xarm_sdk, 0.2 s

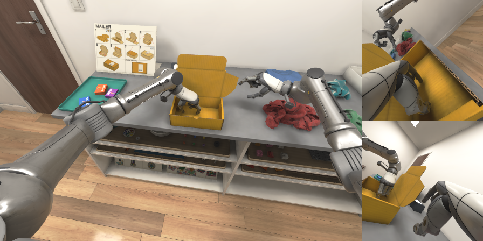R 819 -196 131, 31 63 -71, 33 63 70, 39, tips 12 12 134, 16 90 135, 7 47 80, -11 44 71. L 746 58 19, 15 -2 -99, -3 100 -2, 35, tips 13 -16 133, 16 -87 135, 7 -47 80, -11 -44 71. Base. Head 9 46. Camera 131 10 590, 69 10 -72, 15 -99 0
right.set_servo_cartesian([818.5, -196.4, 130.6, 135.4, -0.7, 153.2])
right.set_gripper_position(323)
right.move_thumb(12.3, 12.5, 134.2)
right.move_index(16.3, 89.6, 135.5)
right.move_middle(7.2, 46.6, 79.9)
right.move_ring(-10.9, 43.5, 71.3)
left.set_servo_cartesian([745.6, 57.7, 18.5, -178.8, 8.6, -177.9])
left.set_gripper_position(287)
left.move_thumb(12.9, -15.9, 133.4)
left.move_index(15.7, -87.3, 134.8)
left.move_middle(6.9, -46.9, 80.1)
left.move_ring(-11.0, -43.7, 71.1)
base.move(0.0, 0.0, 0.0)
head.move(8.5, 45.8)

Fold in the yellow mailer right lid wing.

right.set_servo_cartesian([820.5, -180.9, 126.6, 134.0, -0.5, 153.2])
right.set_gripper_position(330)
right.move_thumb(12.3, 11.5, 134.2)
right.move_index(16.3, 90.2, 135.5)
right.move_middle(7.1, 46.6, 80.0)
right.move_ring(-10.9, 43.5, 71.4)
left.set_servo_cartesian([746.2, 58.8, 3.7, -177.0, 8.1, -178.1])
left.set_gripper_position(289)
left.move_thumb(13.0, -15.4, 134.3)
left.move_index(15.6, -87.3, 134.8)
left.move_middle(6.9, -46.9, 79.3)
left.move_ring(-11.0, -43.7, 70.7)
